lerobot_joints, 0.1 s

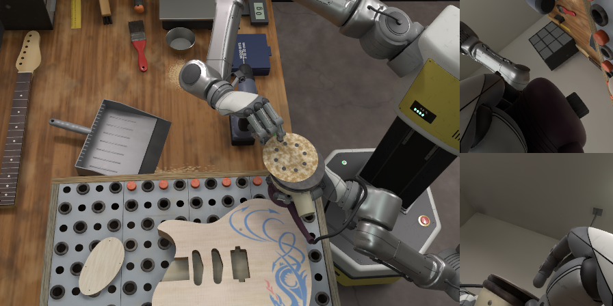R joints 87 92 -100 110 38 60 55, 560 -234 447, 13 90 -42, 5 42 91, 7, tips 17 33 122, 19 67 124, 7 47 80, -11 44 72. L joints 48 12 -29 101 -115 40 74, 595 -193 351, 82 -58 1, 58 82 -1, 25, tips 14 -24 132, 25 -69 134, 6 -61 134, -10 -80 131. Torso joints 642. Camera 1065 -9 1342, -41 -27 -87, -65 76 7
{"right_j1.pos": 86.7, "right_j2.pos": 91.5, "right_j3.pos": -100.0, "right_j4.pos": 109.6, "right_j5.pos": 38.5, "right_j6.pos": 60.1, "right_j7.pos": 55.1, "right_grip.pos": 7, "right_thumb_x.pos": 16.8, "right_thumb_y.pos": 33.2, "right_thumb_z.pos": 122.4, "right_index_x.pos": 18.6, "right_index_y.pos": 67.0, "right_index_z.pos": 124.2, "right_middle_x.pos": 6.5, "right_middle_y.pos": 46.7, "right_middle_z.pos": 80.1, "right_ring_x.pos": -10.6, "right_ring_y.pos": 43.7, "right_ring_z.pos": 71.6, "left_j1.pos": 48.3, "left_j2.pos": 11.8, "left_j3.pos": -29.0, "left_j4.pos": 101.0, "left_j5.pos": -114.6, "left_j6.pos": 39.6, "left_j7.pos": 74.0, "left_grip.pos": 24, "left_thumb_x.pos": 14.4, "left_thumb_y.pos": -23.6, "left_thumb_z.pos": 131.6, "left_index_x.pos": 25.2, "left_index_y.pos": -69.5, "left_index_z.pos": 133.9, "left_middle_x.pos": 6.4, "left_middle_y.pos": -60.5, "left_middle_z.pos": 133.8, "left_ring_x.pos": -9.9, "left_ring_y.pos": -80.2, "left_ring_z.pos": 130.6, "t1.pos": 642.2}

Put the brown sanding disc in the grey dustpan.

{"right_j1.pos": 86.7, "right_j2.pos": 91.4, "right_j3.pos": -99.7, "right_j4.pos": 110.2, "right_j5.pos": 38.7, "right_j6.pos": 59.4, "right_j7.pos": 54.7, "right_grip.pos": 0, "right_thumb_x.pos": 17.8, "right_thumb_y.pos": 38.2, "right_thumb_z.pos": 122.4, "right_index_x.pos": 18.6, "right_index_y.pos": 61.0, "right_index_z.pos": 124.2, "right_middle_x.pos": 6.5, "right_middle_y.pos": 46.8, "right_middle_z.pos": 80.3, "right_ring_x.pos": -10.6, "right_ring_y.pos": 43.7, "right_ring_z.pos": 71.6, "left_j1.pos": 48.9, "left_j2.pos": 11.9, "left_j3.pos": -28.8, "left_j4.pos": 101.2, "left_j5.pos": -115.3, "left_j6.pos": 40.8, "left_j7.pos": 75.5, "left_grip.pos": 10, "left_thumb_x.pos": 16.4, "left_thumb_y.pos": -58.6, "left_thumb_z.pos": 121.6, "left_index_x.pos": 22.1, "left_index_y.pos": -48.4, "left_index_z.pos": 127.4, "left_middle_x.pos": 5.4, "left_middle_y.pos": -51.1, "left_middle_z.pos": 129.9, "left_ring_x.pos": -10.9, "left_ring_y.pos": -74.9, "left_ring_z.pos": 130.2, "t1.pos": 642.6}
